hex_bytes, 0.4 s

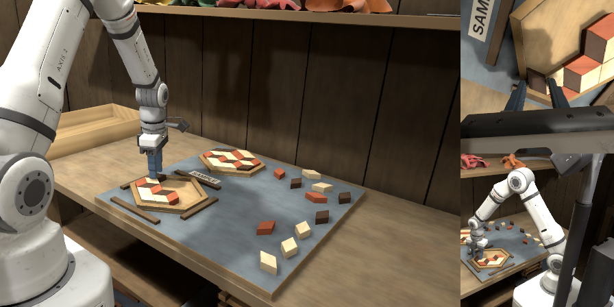R -196 437 932, 0 100 0, -13 1 -99, 38. Base. Camera 495, 2 37 93, 100 -4 0

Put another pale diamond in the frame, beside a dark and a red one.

9429207447FF802864987800800800
